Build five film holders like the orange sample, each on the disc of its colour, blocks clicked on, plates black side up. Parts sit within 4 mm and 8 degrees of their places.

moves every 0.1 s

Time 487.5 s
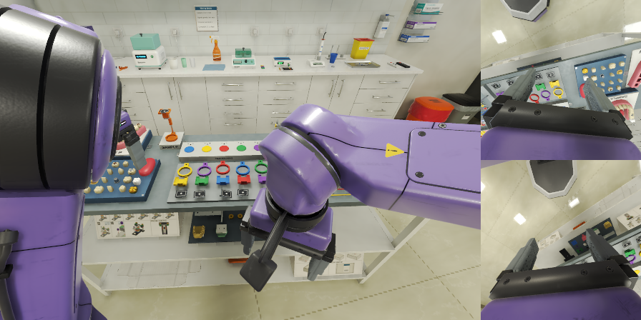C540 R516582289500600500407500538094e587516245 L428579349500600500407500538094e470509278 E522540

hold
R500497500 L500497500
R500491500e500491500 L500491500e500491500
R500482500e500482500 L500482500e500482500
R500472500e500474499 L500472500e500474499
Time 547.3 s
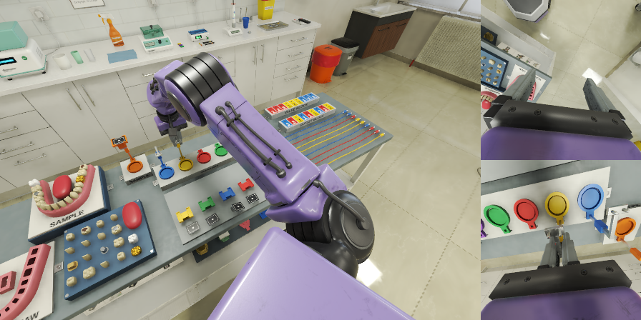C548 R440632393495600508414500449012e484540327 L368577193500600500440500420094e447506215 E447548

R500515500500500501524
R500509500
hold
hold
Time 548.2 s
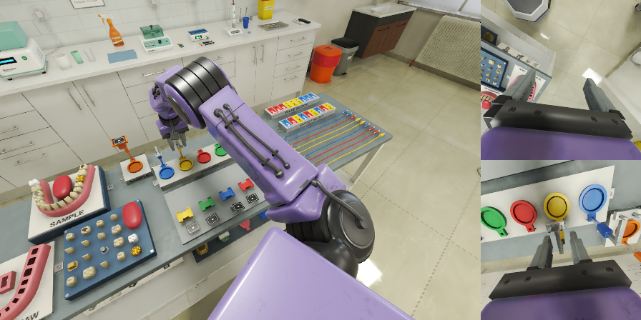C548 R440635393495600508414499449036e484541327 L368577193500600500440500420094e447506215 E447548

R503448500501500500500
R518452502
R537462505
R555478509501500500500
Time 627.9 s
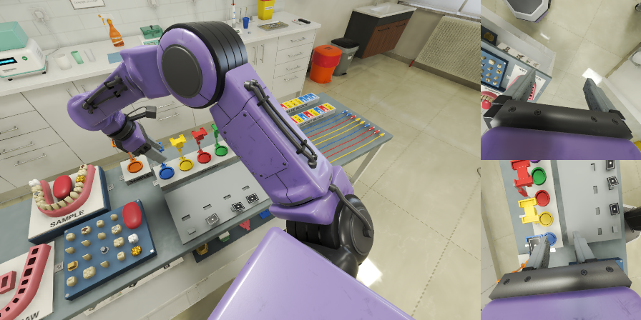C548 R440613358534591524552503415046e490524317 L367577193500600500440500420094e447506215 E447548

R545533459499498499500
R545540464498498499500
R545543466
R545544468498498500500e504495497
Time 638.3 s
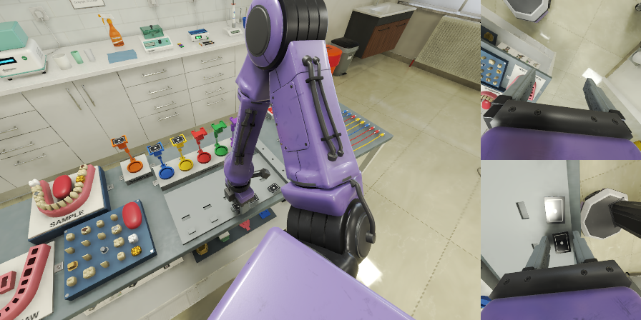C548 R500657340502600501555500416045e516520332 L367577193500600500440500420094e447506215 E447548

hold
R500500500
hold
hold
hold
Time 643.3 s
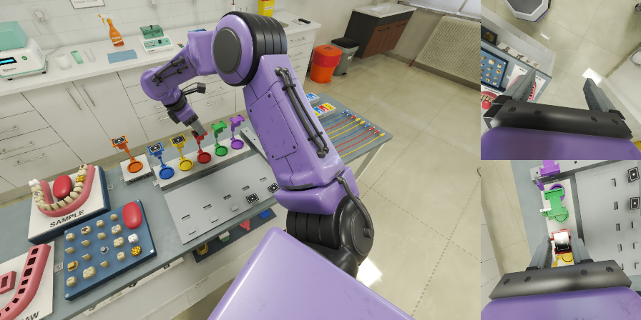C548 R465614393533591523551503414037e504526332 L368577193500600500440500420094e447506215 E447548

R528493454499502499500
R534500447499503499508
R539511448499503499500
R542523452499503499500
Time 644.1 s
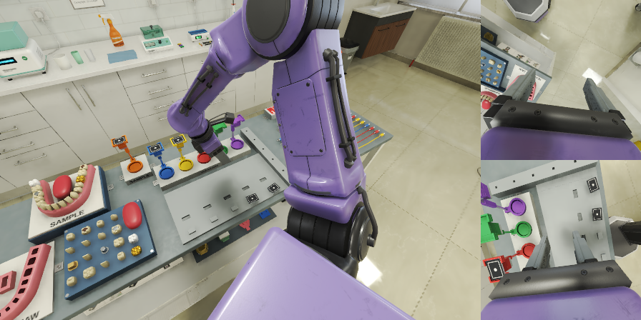C548 R486623368535591521546503411045e515512323 L368577193500600500440500420094e447506215 E447548

R545544466499503499500
R544543466499503499500
R544543467499503500500
R542541469499503500500
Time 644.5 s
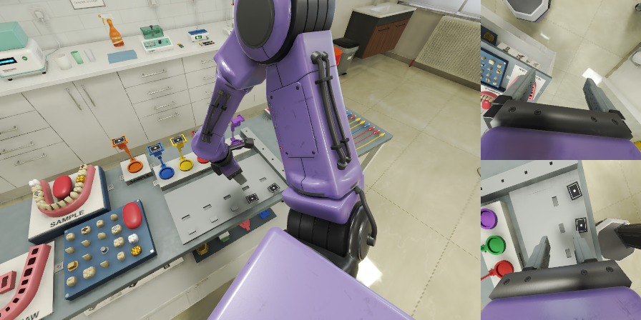C548 R502638356536591518543501410045e512513322 L368577193500600500440500420094e447506215 E447548

R536535473499503500500
R528527479e480511502
R517516487e488508502
R509508493
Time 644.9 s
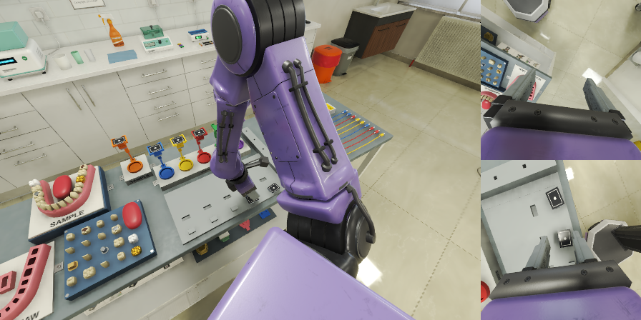C548 R511648349537591517541500409045e505517322 L368577193500600500440500420094e447506215 E447548

hold
hold
hold
hold
R500508500
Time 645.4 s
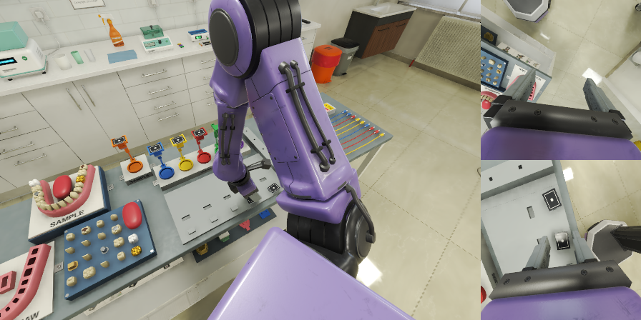C548 R513649348537591517541500409045e504517323 L368577193500600500440500420094e447506215 E447548

R500515500
R500522500
R500522500
R500516500
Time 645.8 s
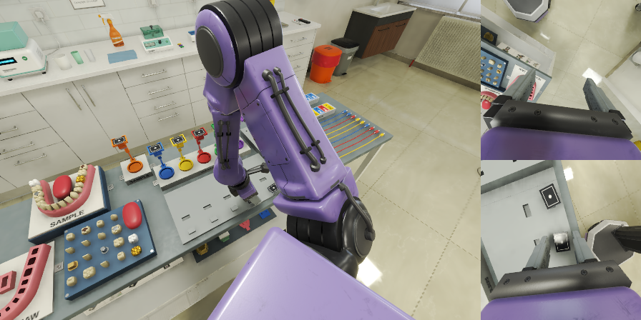C548 R513654348537591517541500409045e499522324 L368577193500600500440500420094e447506215 E447548

R500509500
hold
R500501500500500500483
hold
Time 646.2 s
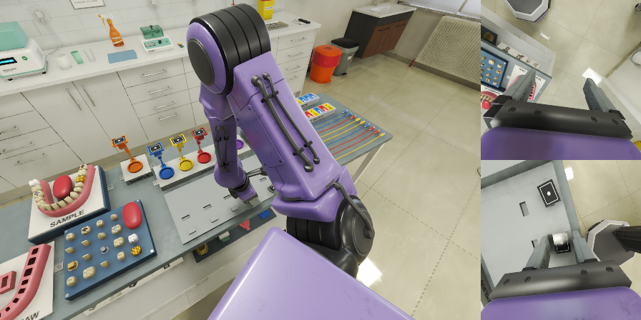C548 R513656348537591517541500409037e496524324 L368577193500600500440500420094e447506215 E447548

R500500500
hold
hold
hold
R500492500
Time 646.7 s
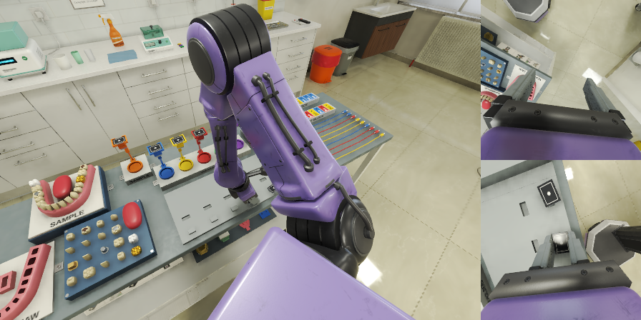C548 R513656348537591517541500409030e497524325 L368577193500600500440500420094e447506215 E447548

R500483501
R497470505499499500500
R494460510498498500500
R486455522497497501500
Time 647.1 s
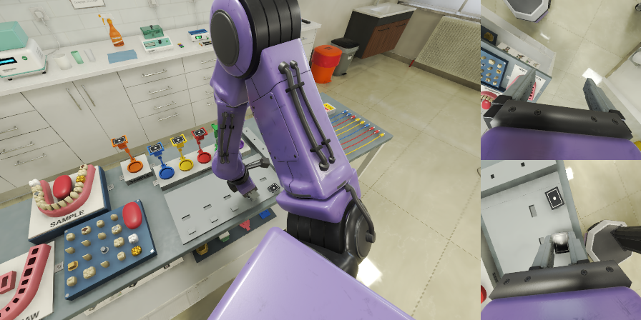C548 R512647350537592516542499409030e505518324 L368577193500600500440500420094e447506215 E447548

R479454533496497501500
R474456542496496501500
R471456546496496501500e538497510
R470456548496496501500
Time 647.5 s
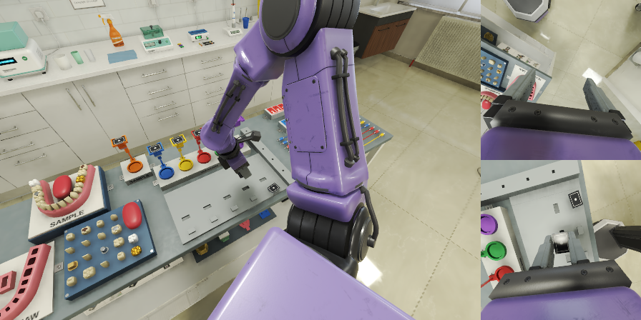C548 R504633362535593514545496411030e520513325 L367577193500600500440500420094e447506215 E447548

R469456548496496501500
R470456548496496501500
R470458548497496501500
R469462550497497501500
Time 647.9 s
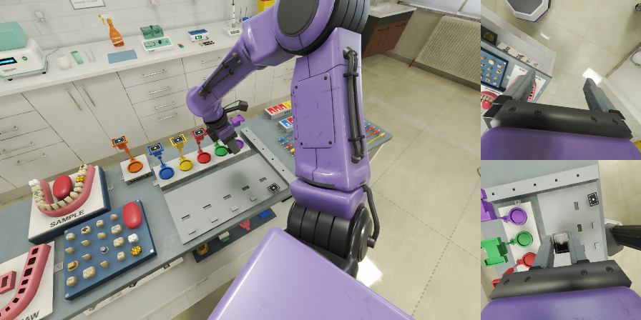C548 R495621376533594511549493413030e525514329 L367577193500600500440500420094e447506215 E447548

R467469553497497501500
R466480555498498501500
R467491556
R472499549
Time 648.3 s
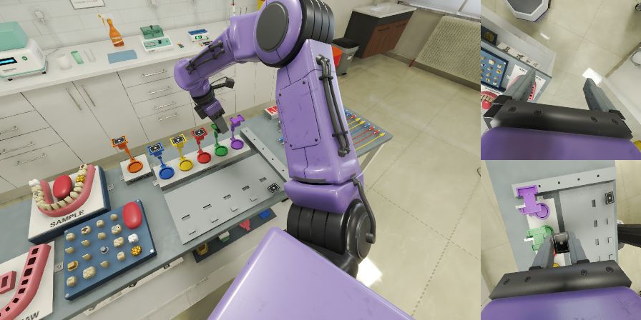C548 R484613394532594509551491414030e519521335 L368577193500600500440500420094e447506215 E447548

R478503539
R486503524
hold
hold
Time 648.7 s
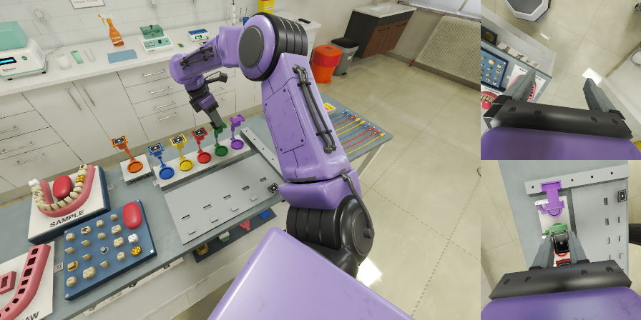C548 R479614402532594509551491414030e513529339 L368577193500600500440500420094e447506215 E447548

hold
hold
hold
R503504503
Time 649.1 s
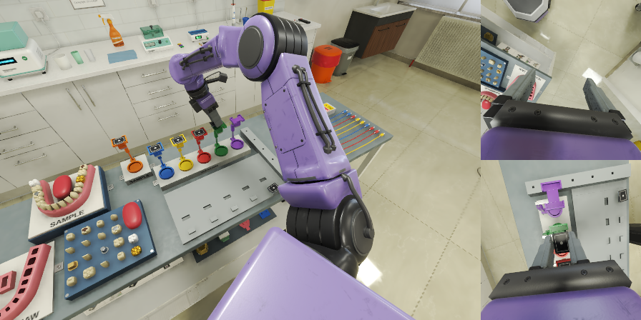C548 R479614402532594510551491414030e513529340 L368577193500600500440500420094e447506215 E447548

R507507504500500501500e508503505
R508509504
R507508503
R505505503
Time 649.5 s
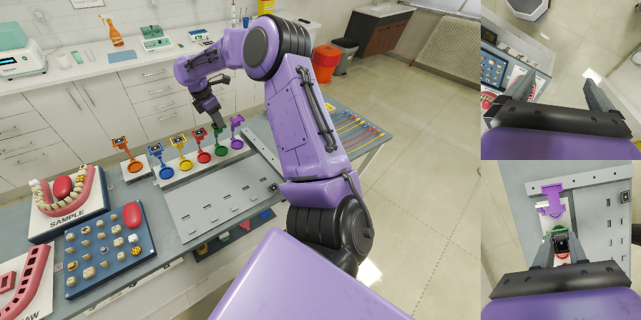C548 R481616404531595510551492414030e515530341 L367577193500600500440500420094e447506215 E447548

R504503503
R501502502503500499500
R500501502507500499500
R499502500511500498500
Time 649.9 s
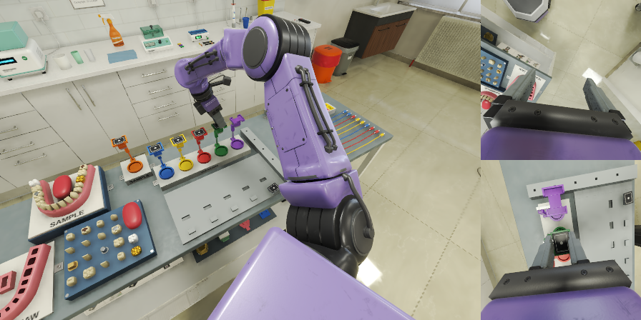C548 R482617404532594512551493414030e515530341 L368577193500600500440500420094e447506215 E447548

R499503499513500498500
R499503498510500498500
R499502499506500499507
hold
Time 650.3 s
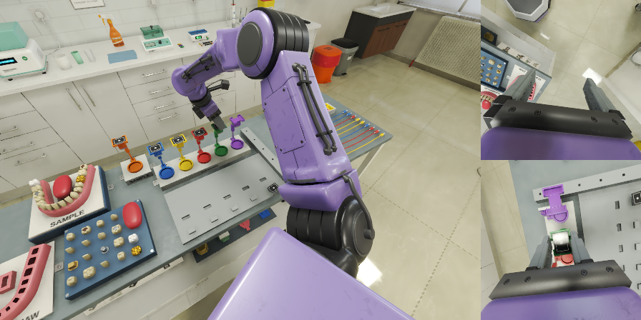C548 R481618404534591523551503414037e513527338 L368577193500600500440500420094e447506215 E447548

hold
hold
hold
R500499499
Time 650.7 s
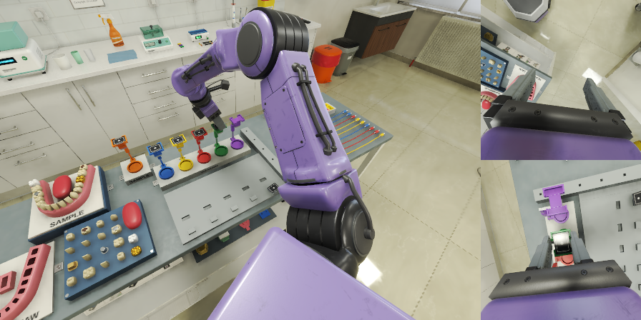C548 R481618404534591523551503414037e512527338 L367577193500600500440500420094e447506215 E447548

hold
hold
hold
R500490500
R502482497
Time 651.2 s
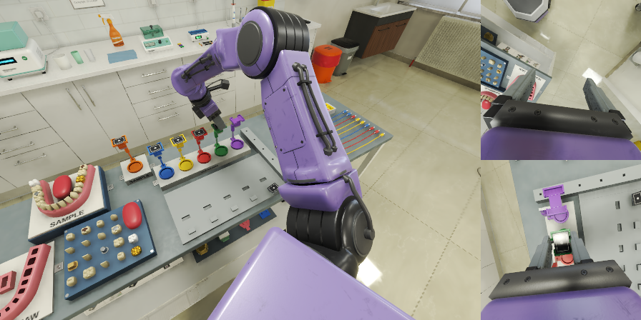C548 R481617404534591523551503414037e512526337 L368577193500600500440500420094e447506215 E447548

R509480484
R519486468500499500500
R529494454500498500500
R536501447499497499508e532468473
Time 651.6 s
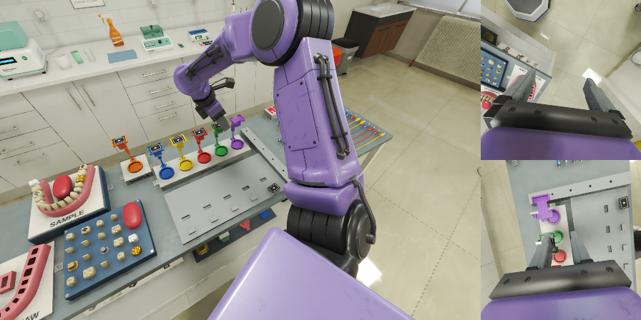C548 R486613397533591524552503415037e518519332 L368577193500600500440500420094e447506215 E447548

R541512448499497499500e531474477
R545523453499497499500
R547534460499497499500
R548540465499497499500
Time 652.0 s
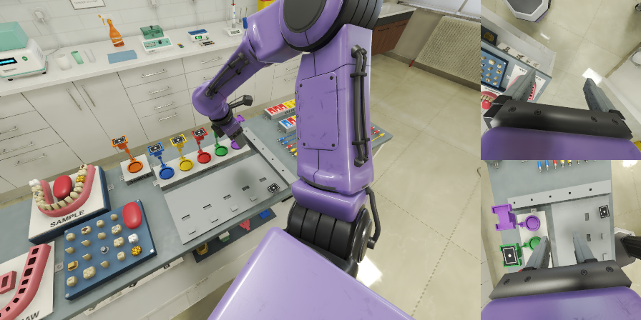C548 R501620381533591525555503417045e526512326 L367577193500600500440500420094e447506215 E447548

R548543468498497499500
R547543469498497500500e505500500
R547543469499496500500e500502503
R548543469499497500500e492504504
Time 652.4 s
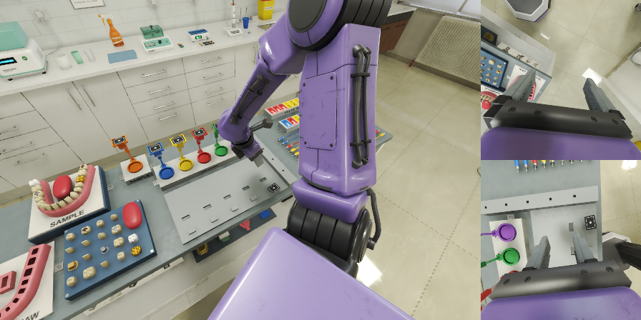C548 R514632372533591525558501418045e528511325 L368577193500600500440500420094e447506215 E447548

R548543469499497499500e481507506
R546541470499497499500e470511507
R539535474e468513508
R530527479499498500500
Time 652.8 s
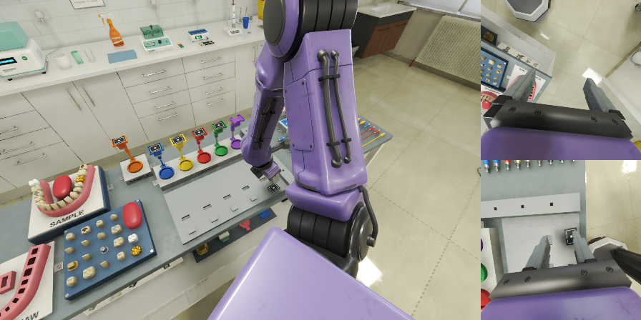C548 R530646362532591525561500420045e521514327 L368577193500600500440500420094e447506215 E447548

R518516487
R509508492
R503503497500499500500
R501501499
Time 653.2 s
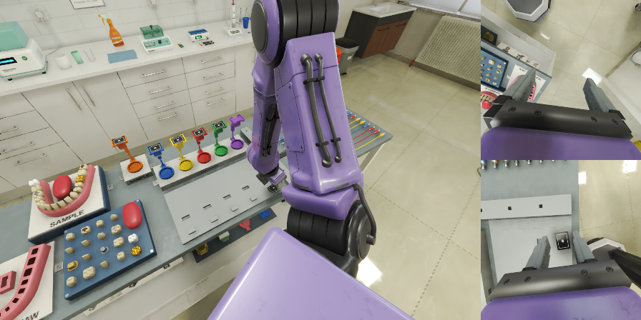C548 R533649360532591525561500421045e517516329 L367577193500600500440500420094e447506215 E447548

hold
hold
hold
R500507500
R500515500
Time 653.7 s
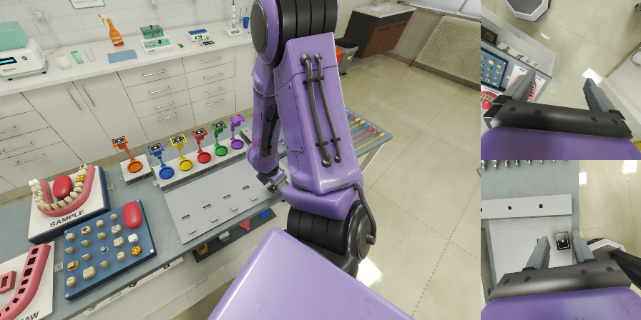C548 R533649360532591525562500421045e517517329 L368577193500600500440500420094e447506215 E447548

R500521500
R500522500
R499516500
R500509500
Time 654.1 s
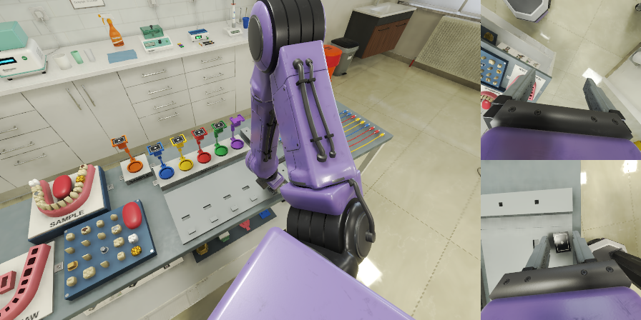C548 R533656360532591525562500421045e516522335 L368577193500600500440500420094e447506215 E447548

hold
R500500500500501500483
hold
hold
